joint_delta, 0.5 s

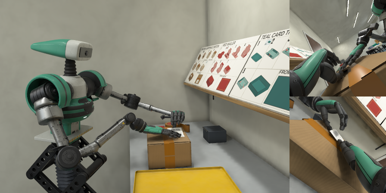R joints 28 17 -45 113 3 -67 31, 499 26 81, 27 10 -96, 88 37 29, 30, tips 56 104 74, 27 143 97, 4 154 101, -18 145 98, -40 123 85. L joints 60 39 -63 53 -12 80 74, 552 130 157, 3 -88 -47, -3 47 -88, 29, tips 15 -23 123, 21 -67 125, 4 -67 125, -12 -67 121, -27 -69 109. Torso joints 264. Base. Camera 736 -1133 503, -26 96 -14, 97 25 -6

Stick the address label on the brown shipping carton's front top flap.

R506496500487516482494485t500500500i500494506m500490510r500496504l500500500 L501503500496500505501501t499501502i500500500m500500500r500500500l499500500 B500500500
